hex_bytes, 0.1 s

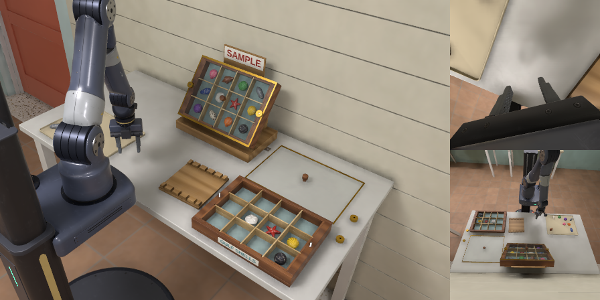R -320 953 1233, 0 100 0, 99 0 13, 56. Base. Camera 1840, 2 61 79, 100 -3 0

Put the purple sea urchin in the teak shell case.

8CF70D7FF8008008007E2800800800
